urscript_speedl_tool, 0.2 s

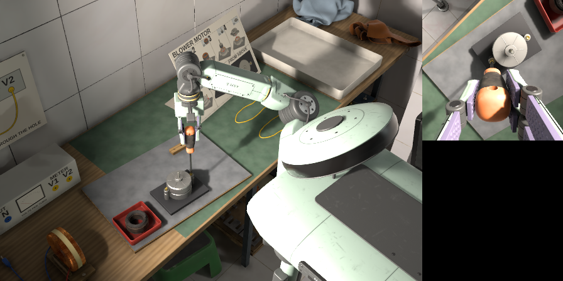R -65 1047 1099, -1 100 -4, -100 -2 -10, 31. Base. Camera 2148, 0 70 72, 100 0 0

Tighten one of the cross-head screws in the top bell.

speedl(in_tool([-0.002, 0.004, 0.000, 0.07, -0.02, -1.58]), a=5)
rq_move(255)
set_base([0.000, 0.000, 0.00])
